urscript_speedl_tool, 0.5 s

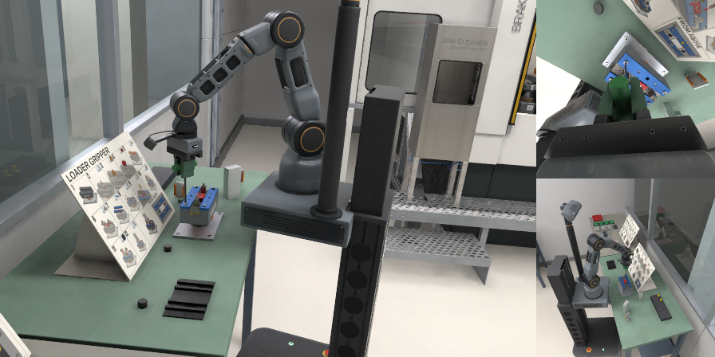R -207 455 1254, 0 100 0, -71 0 70, 17. Base. Camera 1516, 2 34 94, 100 -6 0

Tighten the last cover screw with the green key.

speedl(in_tool([-0.006, 0.008, 0.000, 0.00, 0.00, 2.08]), a=5)
rq_move(255)
set_base([0.000, 0.000, 0.000])
